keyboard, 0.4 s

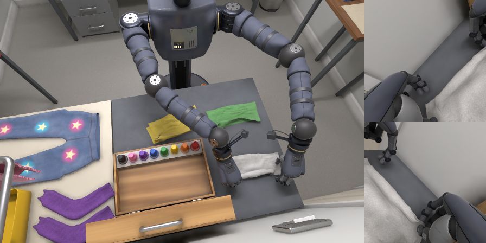R 187 840 128, 5 99 -13, 41 -14 -90, 0, tips 18 39 122, 23 57 124, 3 46 124, -10 43 56, -22 42 51. L 384 829 157, 0 100 0, 7 0 100, 52, tips 15 -13 124, 24 -80 126, 7 -81 125, -10 -40 66, -21 -39 59. Base. Camera 863, -1 91 42, 100 1 0

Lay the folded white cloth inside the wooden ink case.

L> a2 f11 x1
